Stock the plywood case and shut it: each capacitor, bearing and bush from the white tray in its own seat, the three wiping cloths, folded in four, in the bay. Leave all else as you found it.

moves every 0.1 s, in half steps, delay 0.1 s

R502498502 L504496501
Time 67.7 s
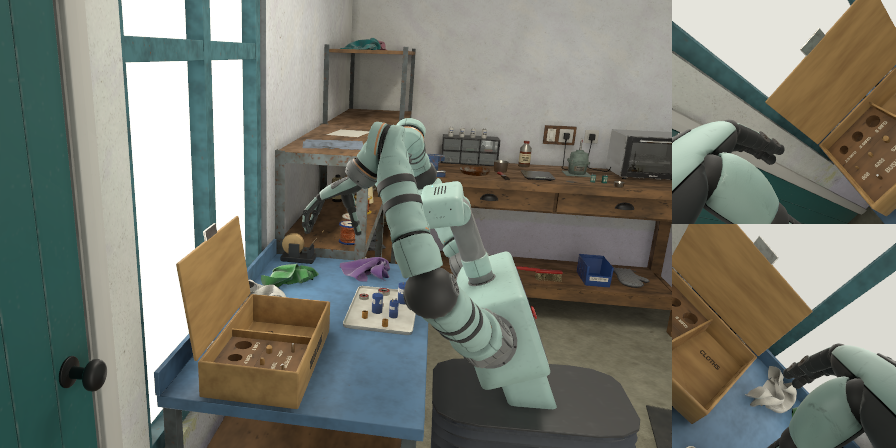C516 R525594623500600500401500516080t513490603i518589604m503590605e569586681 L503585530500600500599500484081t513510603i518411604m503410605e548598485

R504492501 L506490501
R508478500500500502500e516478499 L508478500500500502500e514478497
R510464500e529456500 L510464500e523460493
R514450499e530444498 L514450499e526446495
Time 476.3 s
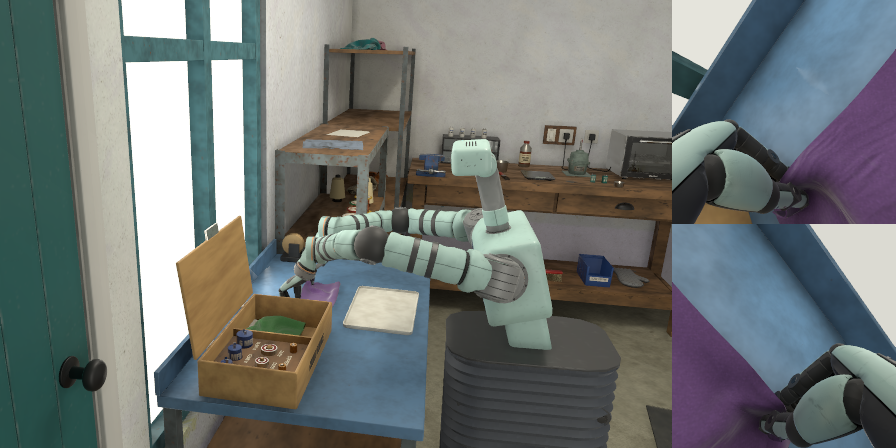C516 R484684704518598504403517516000t514532605i518540605m505539605e562638739 L475684649515598487597483484000t513467606i518459605m506458606e529612590

R501496504 L498498492
R503496505 L500498492
R503496504 L500498492
R502496502
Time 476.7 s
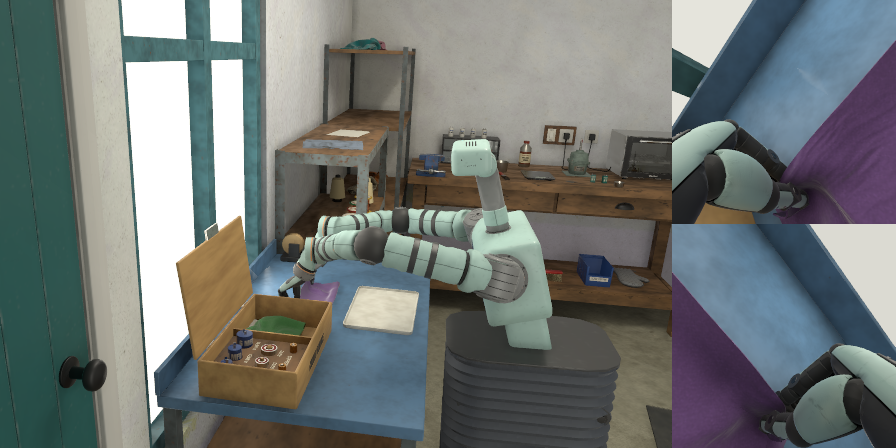C516 R484684705518598504403517516000t514532605i518540605m505539605e563638740 L475684648515598487597483484000t513467606i518459605m506458606e529612589

hold
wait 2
Rt501514494i499493497m498499498 Lt501483493i499508496m498504496
Rt500499498i500510501m499510500 Lt500500498i500492501m498492499
Rt499488499i500518500m499518500 Lt499513499i500484501m498486500
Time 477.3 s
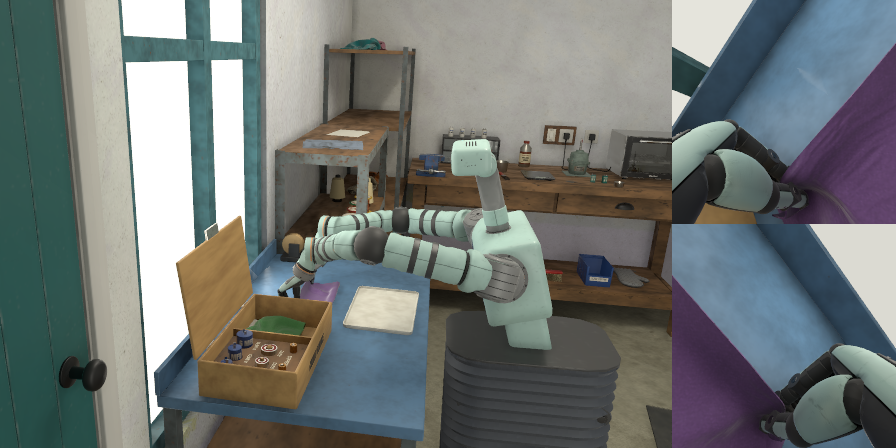C516 R484684705518598504403517516000t514532604i519542605m504541604e563638740 L475684647515598487597483484000t513466605i518457606m504457605e529612589

Rt499485500i500519500m500517500 Lt500516498i500481500m499486499
Ri499514499m499514500 Lt500515499i500486499m499487500
Rt500494501i499506500m499507501 Lt500507500i500494499m500493500
Ri499501500m500503500
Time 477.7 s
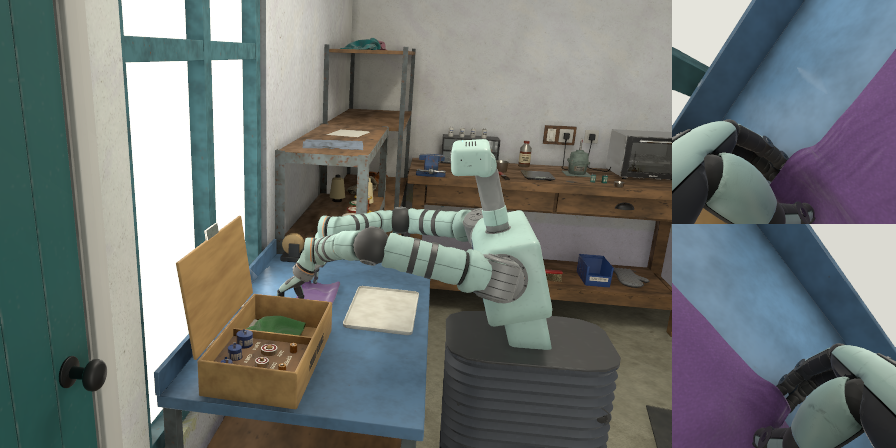C516 R484684705518598504403517516028t513519604i518560605m503559605e563638740 L475684647515598487597483484028t513481604i518439605m503441605e529612589

Ri500499500 Li500501500
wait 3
R500490498 L498480500
R496480499 L492462502
R494470501 L496448503500502500500
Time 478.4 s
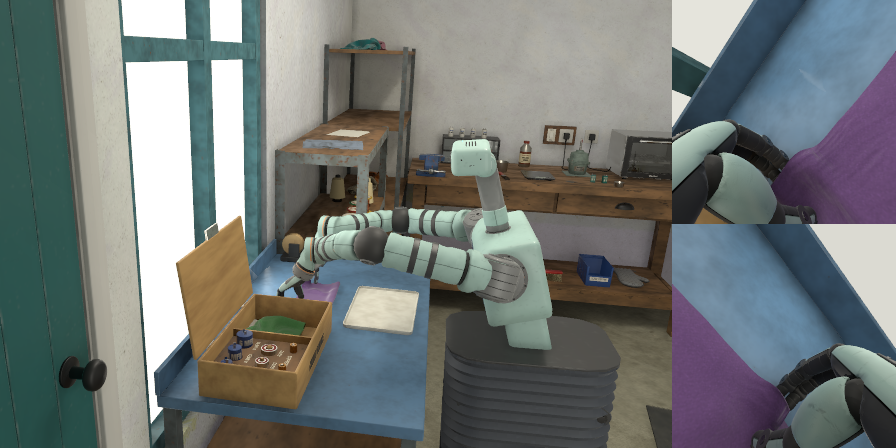C516 R484683705518598504403517516028t513519605i518560605m504560605e562637740 L474682648515598487597483484029t513482605i518440605m504440605e529611589

R496466503 L503442505502506500500t500501500i500499500m500499500
R500462502 L510456510504516501500
R505460503i500501500 L513474514505524503500t500502500i500498500m500498500
R511464504 L515484513507528503500
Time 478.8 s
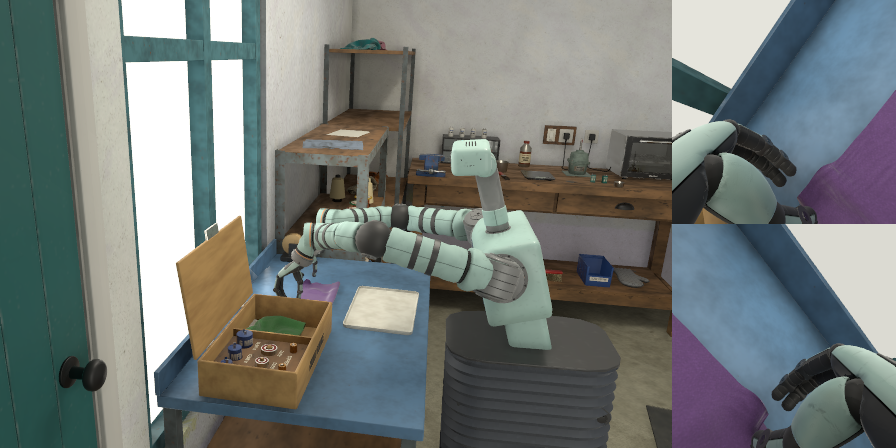C516 R483676706518598504403517516028t513519605i518560605m504560605e562634740 L474672650513598488596484476030t513482605i518440605m504439606e530607586

R516466507500498500500t500499499i500502500m500501500 L517488515507530503500t500502500i500498500m500498500
R520468508498496500500i500501500 L515488515507530503500i500498500
R525472511496496501500t500498500i500502501m500502501 L515490515507530503500t500502500i500498500m500498500
R527474513i500501500 L517490513509530502500i500498500e495510487
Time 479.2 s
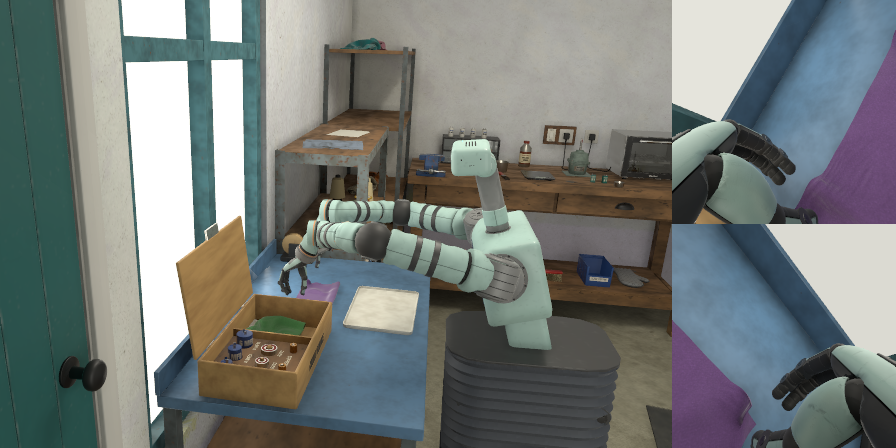C516 R486669708517598503402517514030t513518604i518561605m504561605e565631744 L477670654509599490588488454034t513484605i518437605m504437606e529608582

R527472513498498502500t500498500i500502500m500502500 L517488513509530502500t500502500i500498500m500498500
R529472511498496502500 L515488515507530503500t500502500
R529474511496496501500t500498500i500502500m500502500 L515488515507530503500t500502500i500498500m500498500
R529474513496496501500 L517490513509530502500t500502500
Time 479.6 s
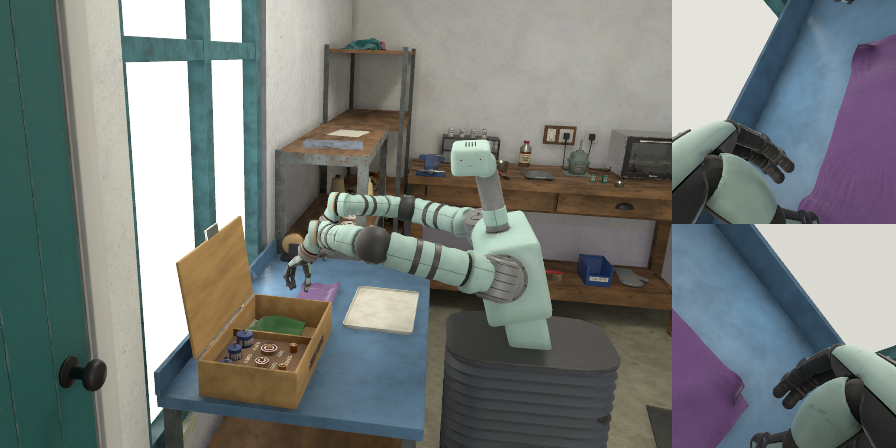C516 R492664711516599502402515512034t513516604i518563605m504563605e571628749 L480668658504600493575492434038t512486605i518435605m504435606e528610579

R527472513498496500500t500498500i500502500m500502500 L517490513507530503500t500502500i500498500m500498500
R527472511498496500500 L515490515507530503500t500502500i500498500
R529474511496496501500t500498500i500502500m500502500 L515490515507530503500t500502500i500498500m500498500
R531478512498496500500t500498500m500502500 L515494513506532501500
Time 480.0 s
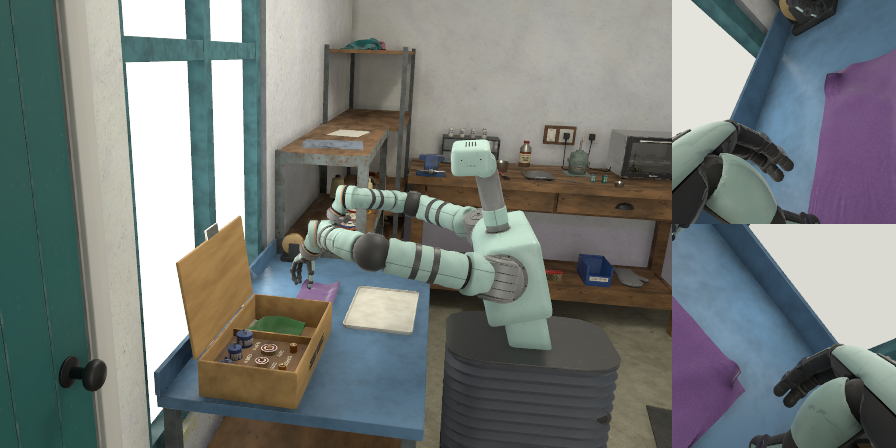C516 R498659714515599500401515508038t512514604i518565605m504565605e576625754 L483667661501600498558498419042t512488605i518433605m504433606e528614577

R533480510500496500500t500497500i500502500m500503500 L515498513504532501500t500502500i500499500m500498500
R533482510500496498500 L515504515502530500500i500499500
R535482509500496498500t500498500i500502500m500502500 L513508516500530500500i500499500
R534482508500494498500t500498500i500502500 L513508516500532500500i500499500
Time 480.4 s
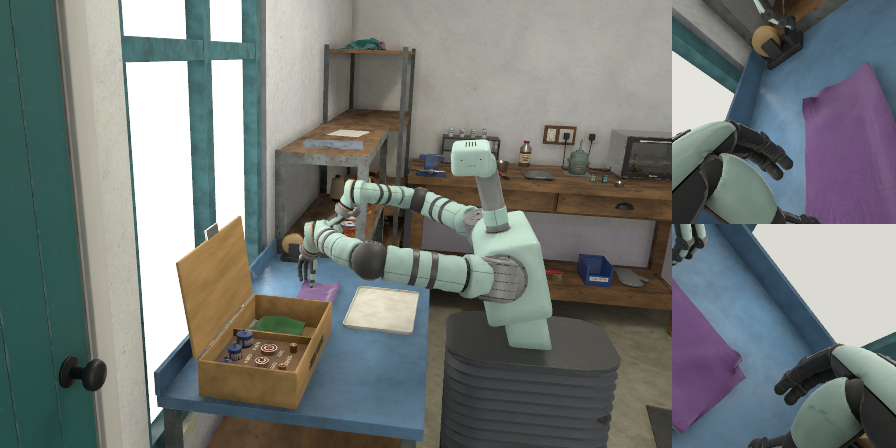C516 R504656717515599500401515505043t512512604i518567605m504567605e583623758 L486667665501600500537499407046t512490605i518432605m504431606e527620578

R534482508500494498500t500498500i500502500m500502500 L515508515500532500500t501501500i500499500m500499500
R534482508500494498500i500502500 L513506514502530500500i500499500
R536482507500494498500t501498500i500502500m500502500 L513506514502530500500t500501500i500499500
R536482507500494498500i500502500m500502500 L513506514500532500500t500501500i500499500
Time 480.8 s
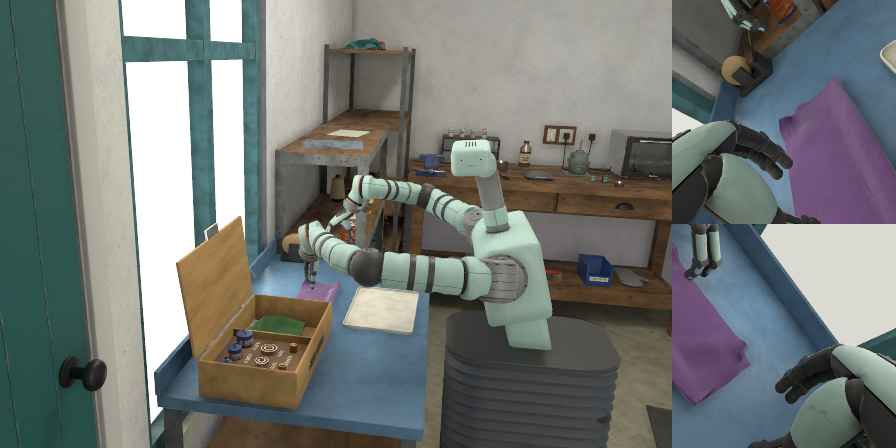C516 R512652719516599500401516500047t512510604i518569605m504569605e589620761 L488670669501600500514500401047t513490605i518431605m504431606e527625583

R534484508500496498500t500498500i500502500m500502500 L513508514500530500500t500501500i500499500m500499500
R530486508500496498500t500498500 L513506514500528502500
R525486505502496498500t500498500m500502500 L512504510500524502500
R521488502502496498500i500501500m500501500 L509502506500518500500
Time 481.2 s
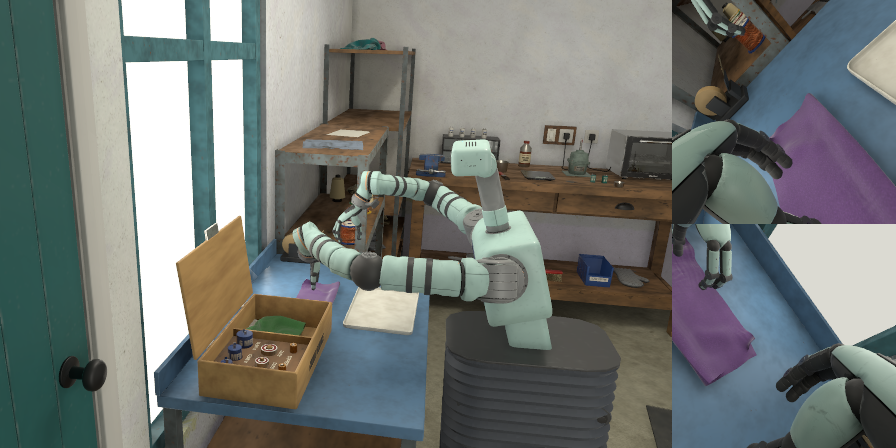C516 R518650721517599501401517497051t513508604i518571605m504571605e595618763 L490672672500600500491500400049t513491605i518430605m504430606e527629590

R515490501 L507500503500512500500
R508494500 L504498501
hold
L504498497500500500500
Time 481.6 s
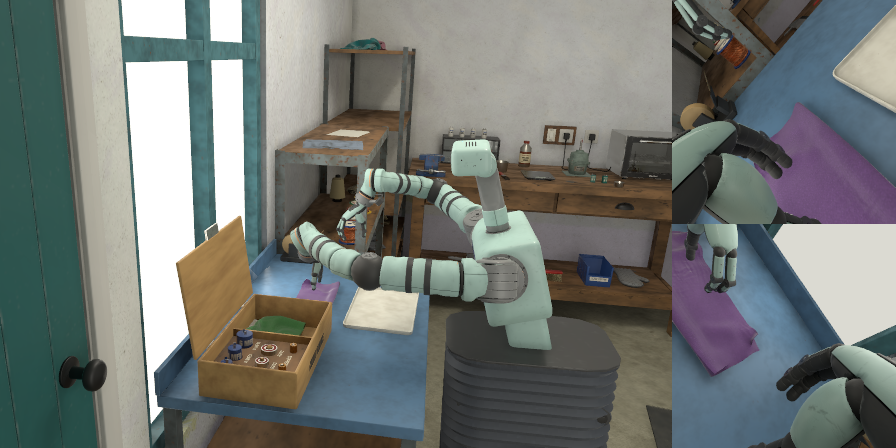C516 R521649722517598501402517496052t513507604i518572605m504572605e596617763 L491672674500600500484500401049t513491605i518430605m504430606e528630592

hold
hold
hold
L502504498e502500508
L501514496e502504508
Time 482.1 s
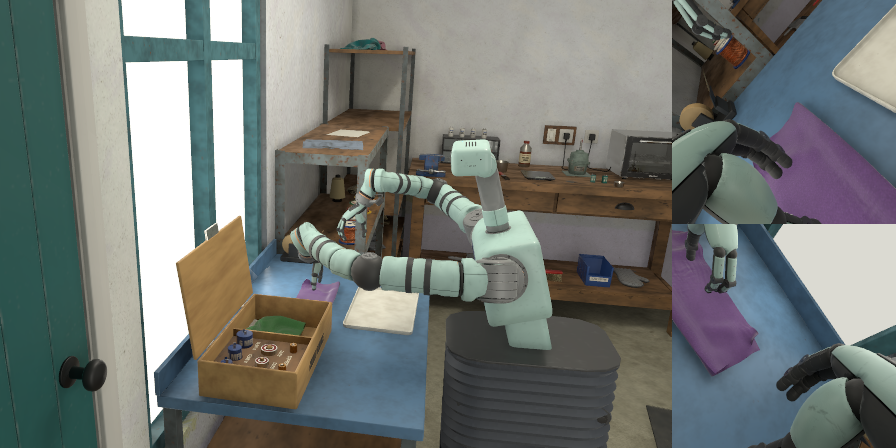C516 R521649722518598501402518496052t513507604i518572605m504572605e596617763 L491673674500600500484500401049t513491605i518430605m504430606e528630592

L499522496
L499530496
L502534498
L502532498
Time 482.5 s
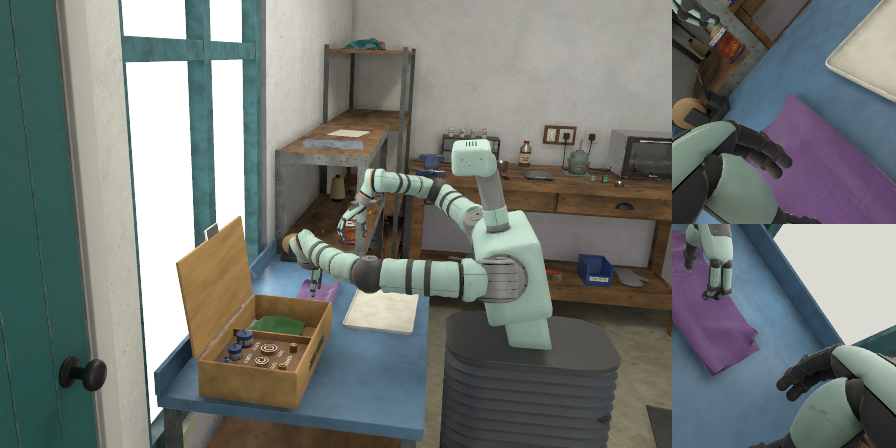C516 R521649722518598501402518496052t513507604i518572605m504572605e596617763 L491680673500600500484500401049t513491605i518430605m504430606e528633593

L501522496
L501512496
L502504498
hold
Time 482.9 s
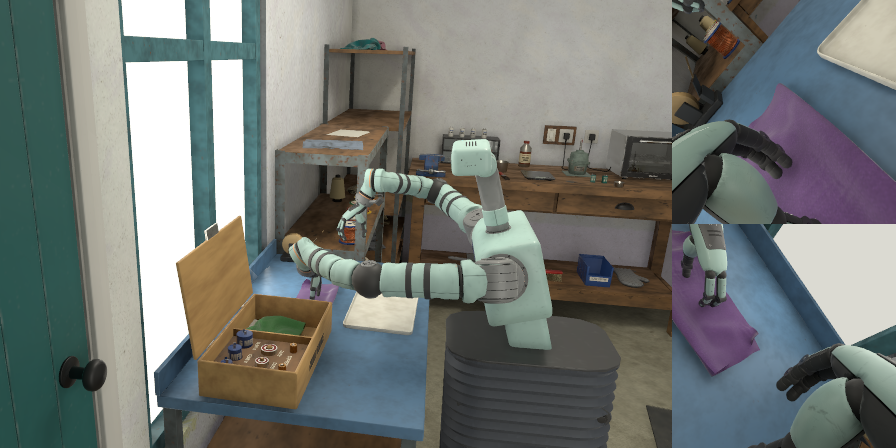C516 R521649722518598501402518496052t513507604i518572605m504572605e596617763 L490684673500600500484500401049t513491605i518430605m504430606e528636593

hold
L504496497
hold
L504500497
L504502497
L504504497
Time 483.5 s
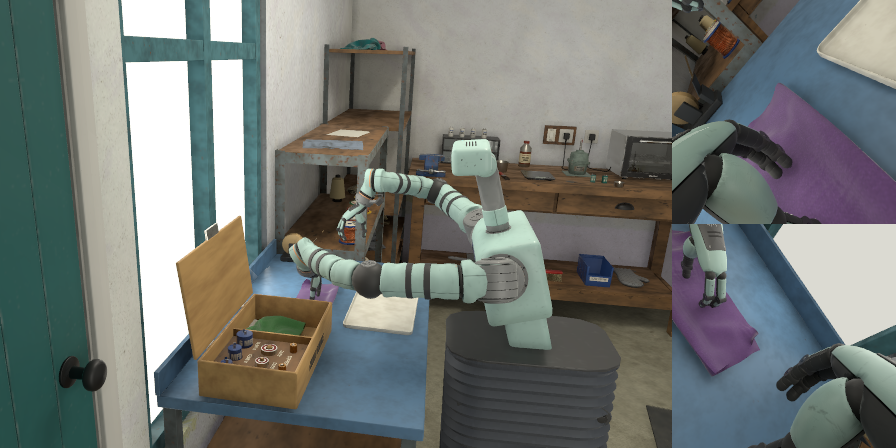C516 R521649722518598501402518496052t513507604i518572605m504572605e596617763 L490685673500600500484500401049t513491605i518430605m504430606e528636593

L502504498
L502504498
L504502497
L503504495
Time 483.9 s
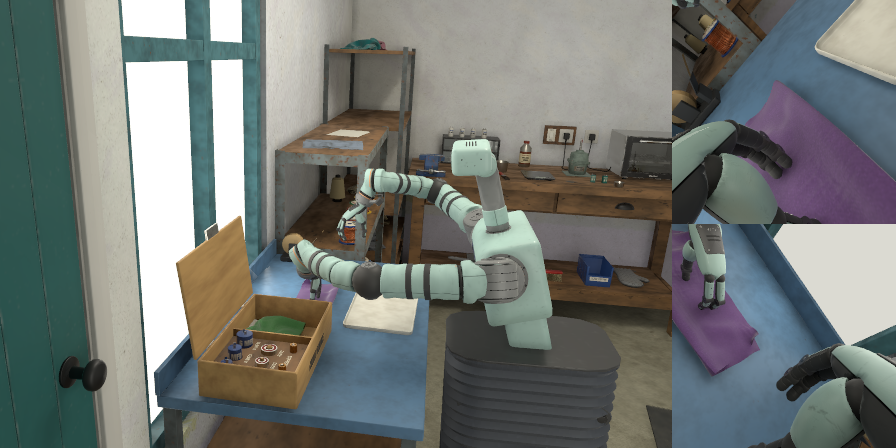C516 R521649722518598501402518496052t513507604i518572605m504572605e596617763 L490686674500600500484500401049t513491605i518430605m504430605e529637593

L501506496m500499500
Lt500501500
Li500499500
hold
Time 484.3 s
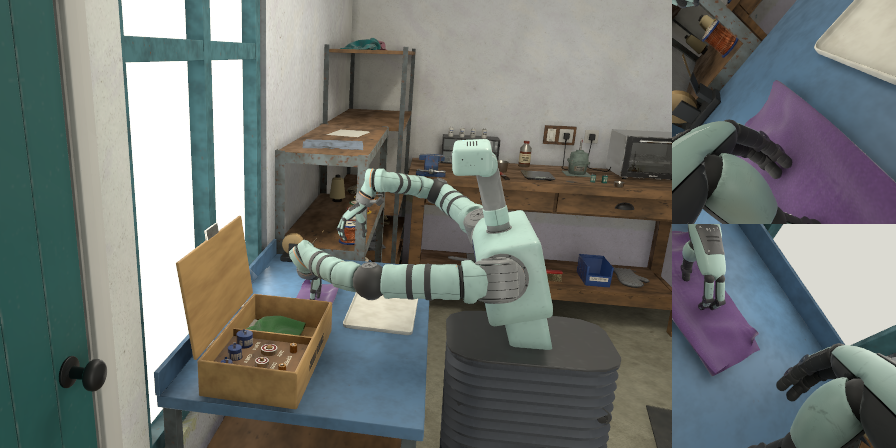C516 R521649722518598501402518496052t513507604i518572605m504572605e596617763 L490686674500600500484500401049t512491605i518430605m504430605e529637594

hold
Lt500497500i500502500m500501500
Lt501491499i500506500m500503500
Lt501485498i499510499m500505499
Lt501484498i499511499m500506500
Lt501484497i500512498m500507499
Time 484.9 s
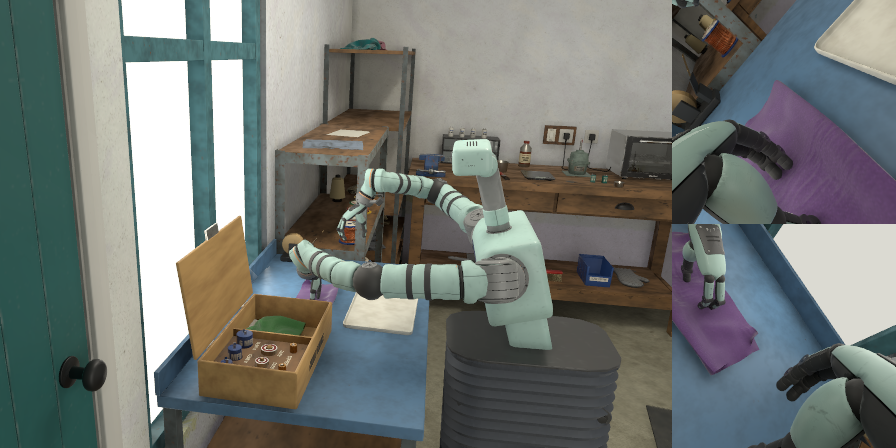C516 R521649722518598501402518496052t513507604i518572605m504572605e596617763 L490686674500600500484500401037t513483604i518435605m504433604e529637594

Lt500492499i500508499m500505500
Lt500498500i500504500
L503504495t499506502i500498501m500499501
Lt499511502i500494501m500497501
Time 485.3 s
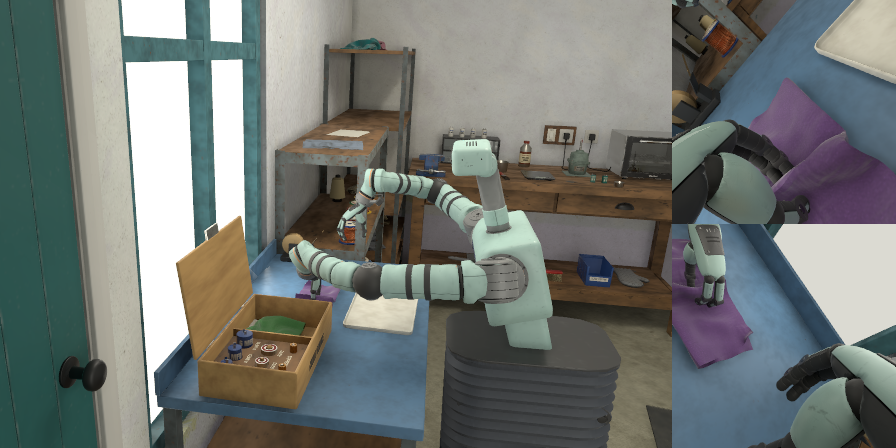C516 R521649722518598501402518496052t513507604i518572605m504572605e596617763 L490686674500600500484500401021t513474603i517442604m504439604e529637593

Lt499512502i500493501m500496501
L501506496t500512501i501492501m500496501
Lt500512501i501493501m500497501
Lt500511501m500497501
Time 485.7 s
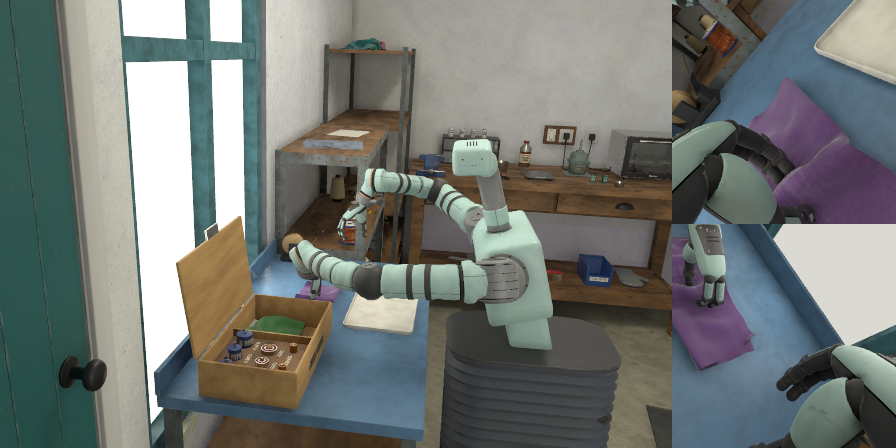C516 R521649722518598501402518496052t513507604i518572605m504572605e596617763 L490686674500600500484500401034t513483604i518437605m504436604e529637594

Lt500509501i500495501
Lt500498500i500500501m500499500
Lt501489499i500505500m500502500
Lt501480496i499511498m500505499
L501506496t502476494i499515497m500507499
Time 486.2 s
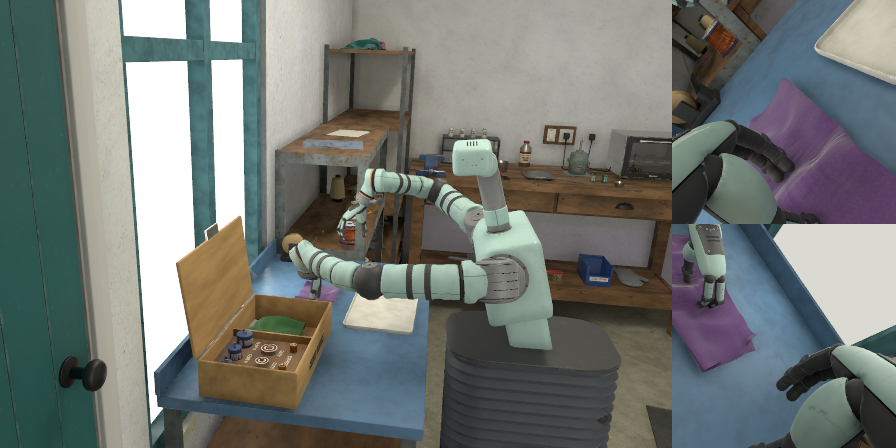C516 R521649722518598501402518496052t513507604i518572605m504572605e596617763 L490686674500600500484500401035t513483604i518436605m504436605e529637594

Lt502480494i499515496m500508498
Lt501491498i500508499m500505500
L503504493t499501502i500502501
L503504495t499506503i500499501
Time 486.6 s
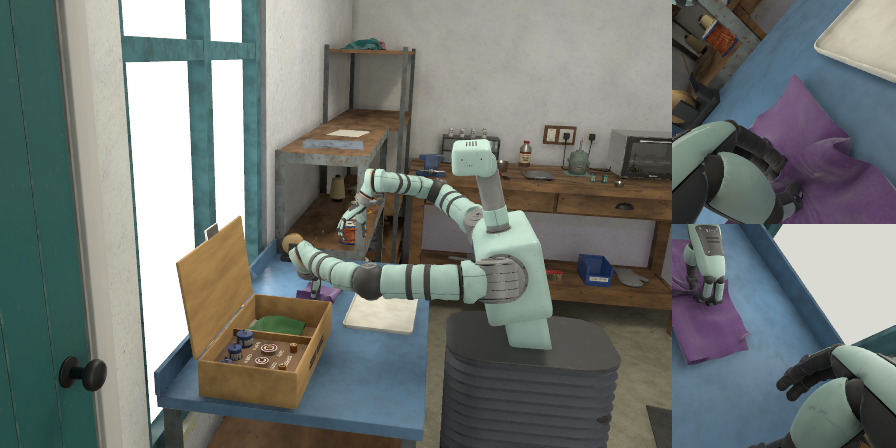C516 R521649722518598501402518496052t513507604i518572605m504572605e596617763 L490686674500600500484500401004t515463599i517449603m504444603e529637593

L503506495t499506503i500498501m500500501
Lt499505502m500501501
Lt499506502i501497501m500500501
Lt499509503i501495502m500498502
Lt499513503i501492502m500496502
Lt499514503i500492502
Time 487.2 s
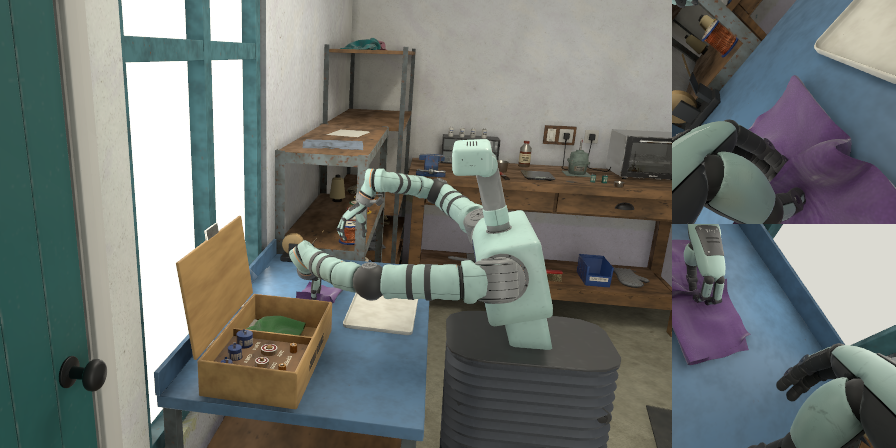C516 R521649722518598501402518496052t513507604i518572605m504572605e596617763 L490686674500600500484500401008t513467602i518449604m504445604e529637594

Lt499515502i500491501m500495501
L501506496t499515502i500492501m500495501
Lt500515502i500492501m500495501
Lt500514502i500493501m500495501
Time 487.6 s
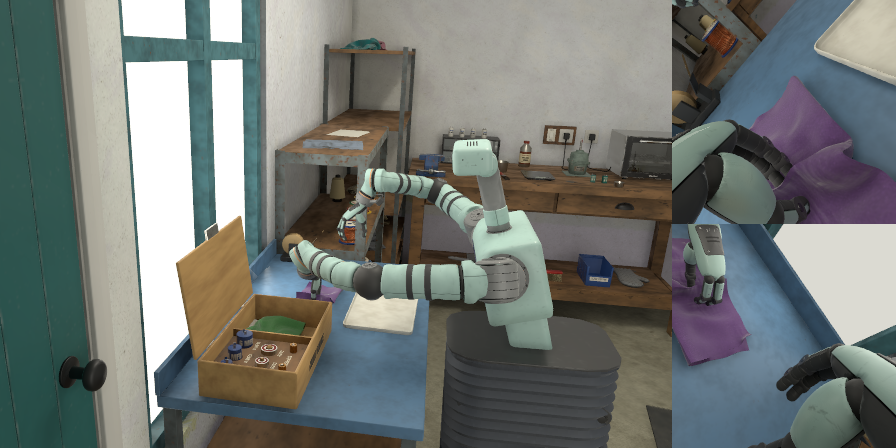C516 R521649722518598501402518496052t513507604i518572605m504572605e596617763 L490686674500600500484500401021t513476603i518443605m504442605e529637594

Lt500503501i500498501m500499501
Lt500493500i500504500m500502500
L501506494t501484496i500510498m500506499
L501506496t502477493i500515496m500508498
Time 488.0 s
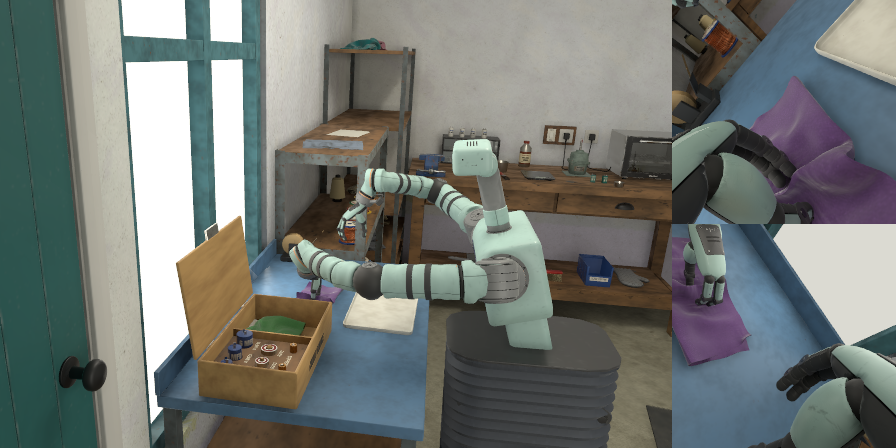C516 R521649722518598501402518496052t513507604i518572605m504572605e596617763 L490686673500600500484500401019t513474604i517443605m504443605e529637594

Lt502479493i500514496m500508498
Lt501488496
Lt501492497i499508498m500504500
Lt500494498i499507498
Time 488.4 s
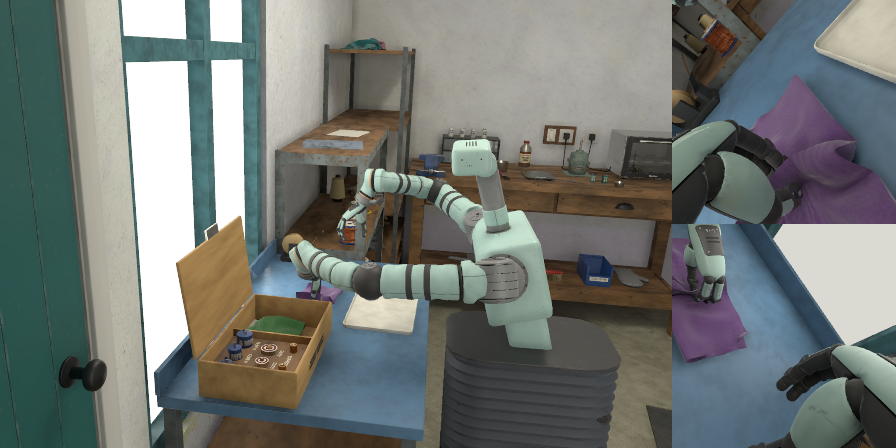C516 R521649722518598501402518496052t513507604i518572605m504572605e596617763 L490686674500600500484500401000t514462600i518450603m504450603e529637594

L503504495t500497499i500505499m500501500
Lt500500501i500503500m500500501
L501506496t500502501i500502500m500499501
Lt499503502i500500501
Lt500503502
Lt500505502i500499501m500498501
Lt499506502i500497501
L501506496t500499500i500501500m500500501
Lt501494498i500505499m500502500
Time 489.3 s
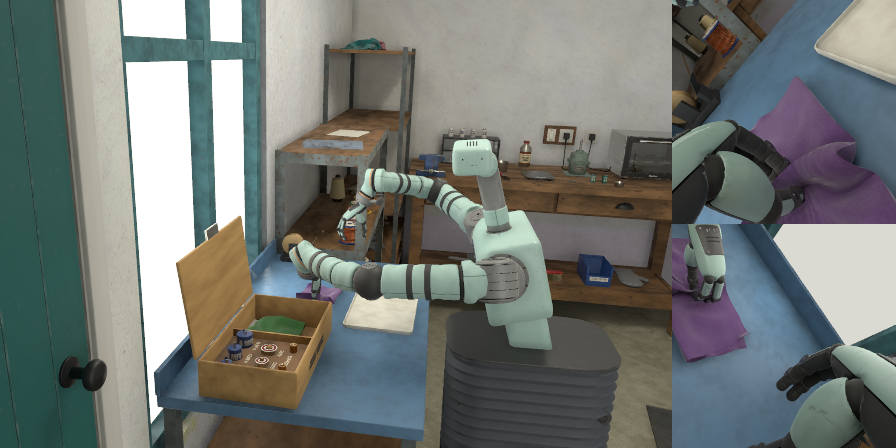C516 R521649722518598501402518496052t513507604i518572605m504572605e596617763 L490686674500600500484500401000t513464603i517452604m504451604e529637594

Lt501492497i500506498m500503499
Lt501486494i500510496m500505498
Lt502484492i499511495m500505498
L503504493t502483492i499512495m500505498
hold
L501504496
Lt502483492i500513495
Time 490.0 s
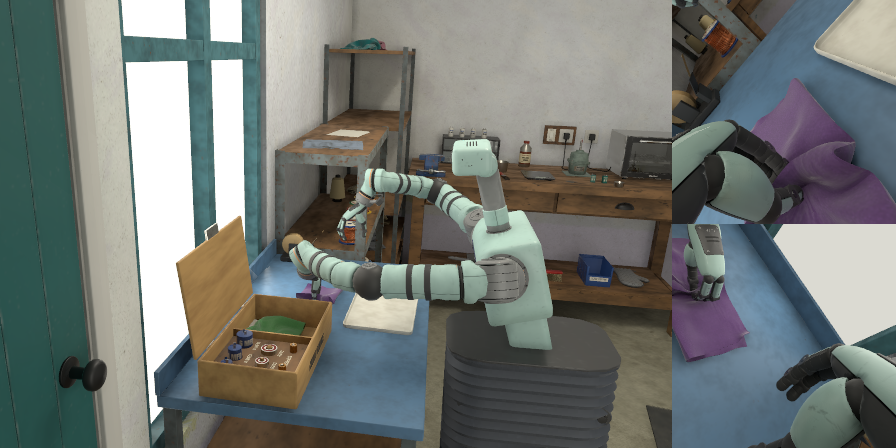C516 R521649722518598501402518496052t513507604i518572605m504572605e596617763 L490686674500600500484500401000t513463602i517452604m503453604e529637593

hold
Lm500505498
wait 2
Lt502483492
hold
L501502496
L503494495i499513495m501505498
L503480495
L502464498t502482491i499514494
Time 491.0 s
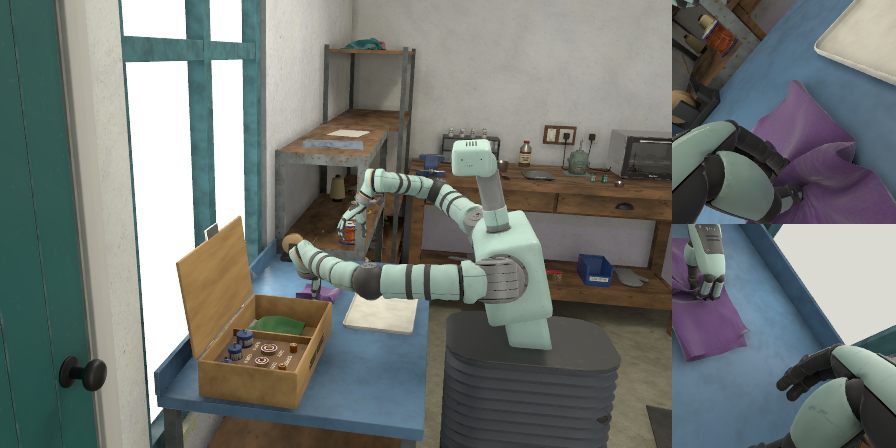C516 R521649722518598501402518496052t513507604i518572605m504572605e596617763 L490685673500600500484500401000t513463603i517452605m504454604e528636593

L504454497t503482491
L505450497
L504450497
L502452498
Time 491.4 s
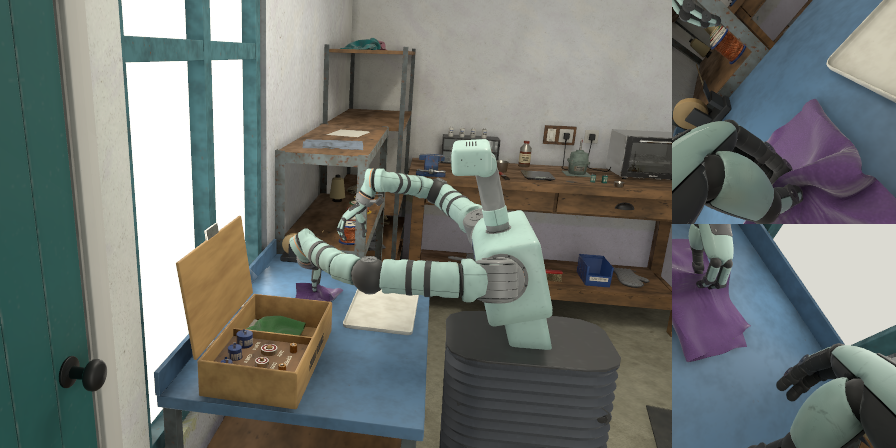C516 R521649722518598501402518496052t513507604i518572605m504572605e596617763 L490675673500600500484500401000t512463603i516452605m504454604e528631592

L502452498
L504452497
L504452497
L504452497
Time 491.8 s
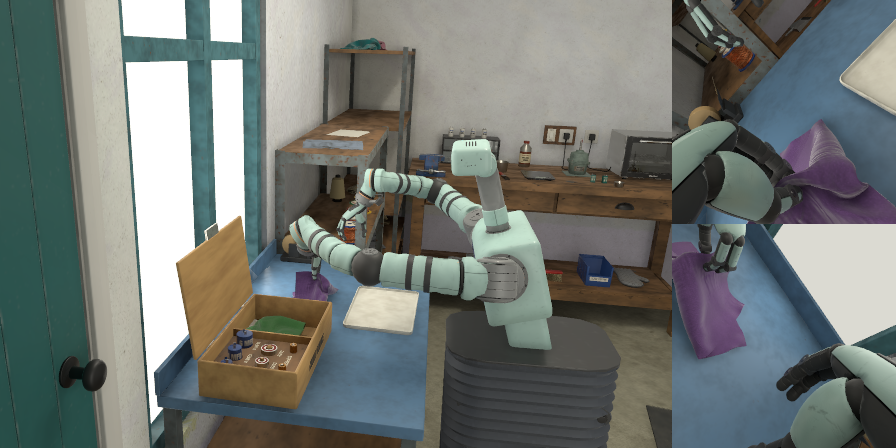C516 R521649722518598501402518496052t513507604i518572605m504572605e596617763 L490665673500600500484500401000t512463603i516452605m504454604e528626593

L504452497
L504452497e504472509
L503454495
L505452493500496502500
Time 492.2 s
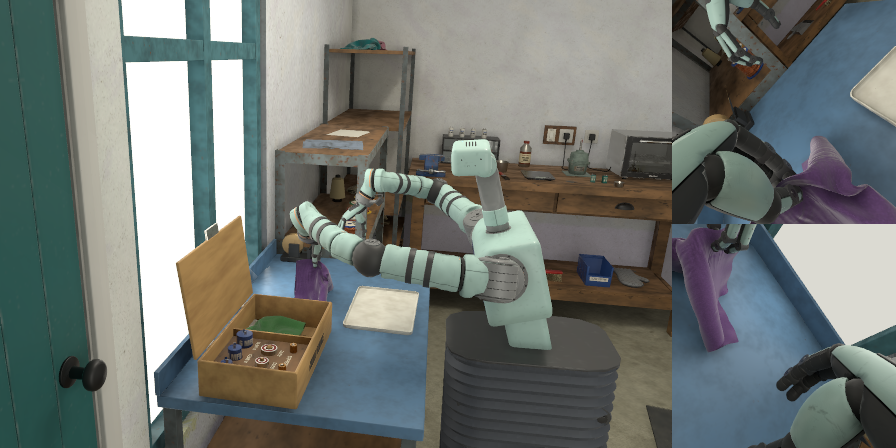C516 R521649722518598501402518496052t513507604i518572605m504572605e596617763 L490655673500600500484500401000t512463603i516452605m504454604e528620593

L506452491500494502500
L509454486500494500500
L511456484500492500500
L511460486500492500500
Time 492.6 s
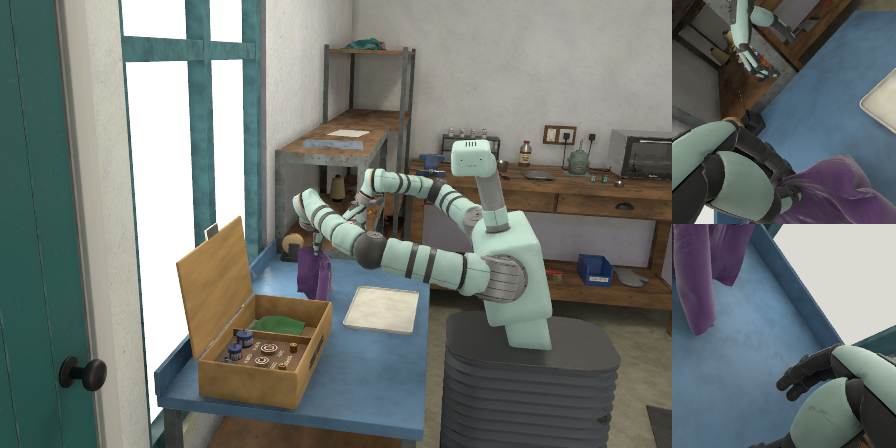C516 R521649722518598501402518496052t513507604i518572605m504572605e596617763 L492645671499600500489499401000t512463603i516452605m504454604e528615590

L509466486500492500500
L508474488500494498500
L506482491500496498500
L505490495
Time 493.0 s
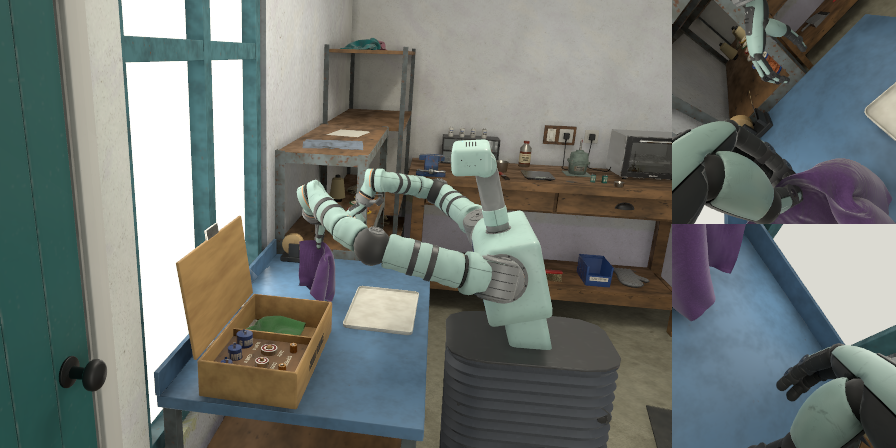C516 R521649722518598501402518496052t513507604i518572605m504572605e596617763 L493640669500600499494499400000t512463603i516452605m504454604e529611587

hold
hold
hold
hold
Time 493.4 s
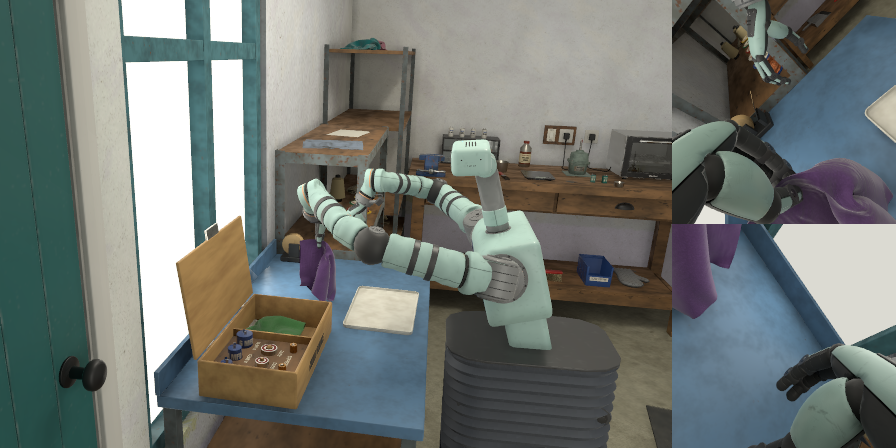C516 R521649722518598501402518496052t513507604i518572605m504572605e596617763 L493640669500600499494499400000t512463603i516452605m504454604e529611587

hold
hold
hold
hold
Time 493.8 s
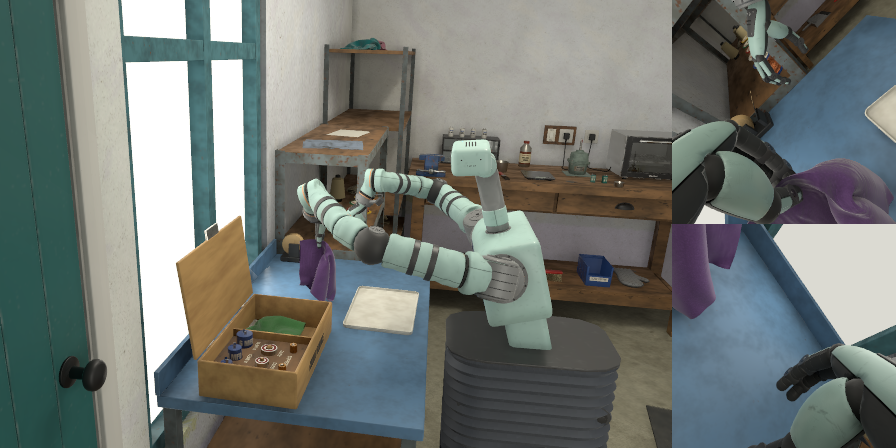C516 R521649722518598501402518496052t513507604i518572605m504572605e596617763 L493640669500600499494499400000t512463603i516452605m504454604e529611587

hold
hold
hold
hold
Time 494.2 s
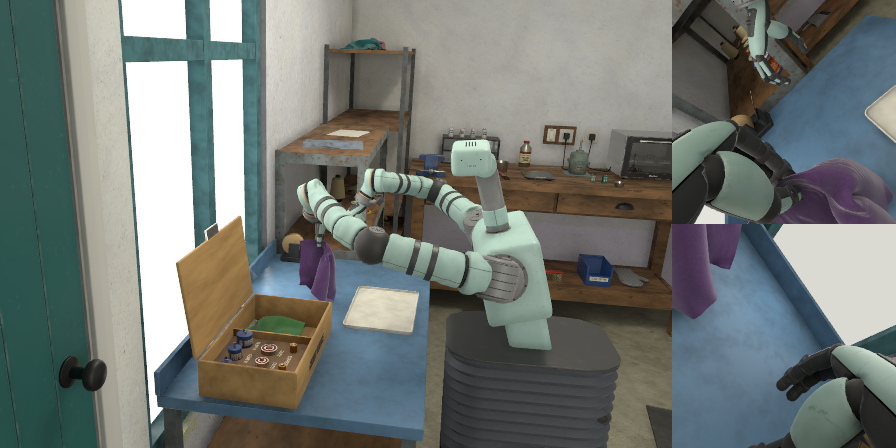C516 R521649722518598501402518496052t513507604i518572605m504572605e596617763 L493640669500600499494499400000t512463603i516452605m504454604e529611587

hold
hold
R500492498496500501500 L501484496502494502500
R496490499491500504500t500501500i500499500m500499500 L501470494504488501500
R494486499487502505500 L500456490504484501500
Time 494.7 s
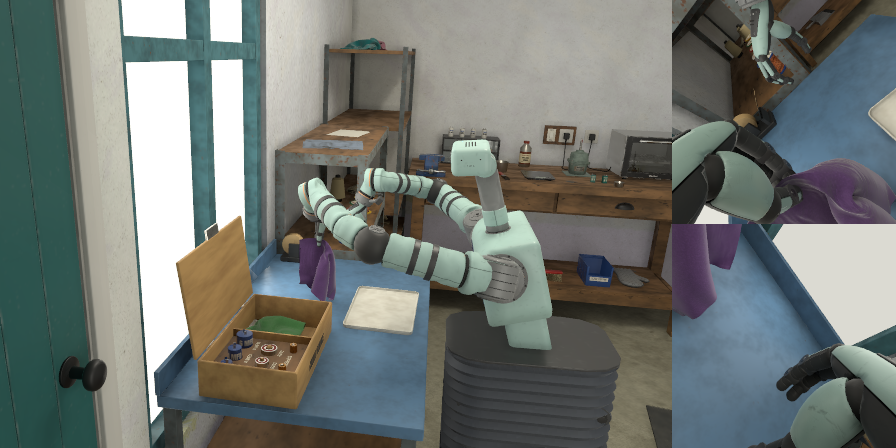C516 R520648722517599498402517495052t513507604i518572605m504572605e597617764 L493637669500600501498501400000t512463603i516452605m504454604e529610585

R492484500485504507500m499500500 L498448488504480501500e507466493
R489484498485504507500i500499500m500499500 L498444488504478501500
R489484498483502507500m500499500 L500444490504478499500
R487484498483502507500t500505500i500497500m500498500 L498446490504478499500
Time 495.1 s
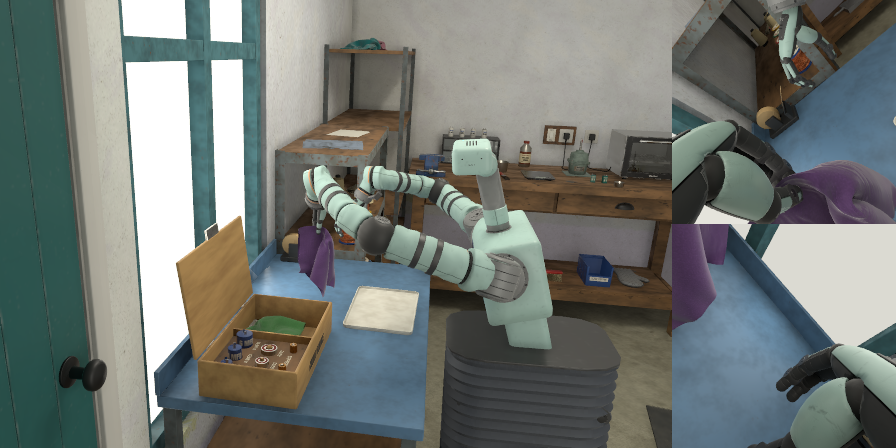C516 R518645721512598486401511496050t513508604i518571605m503571605e599617764 L492626667499600503514504401000t512463602i516452604m504454604e531602582

R488484500483502505500t500502500i500499500 L498446490502478502500
R490484500483502505500t500505500i500496500m500498500 L498452488503478504500
R489484498483504507500t499500500i500499500m501500500 L498456488505478503500
R489484498483504507500t500499500m500499500 L500462490505480503500
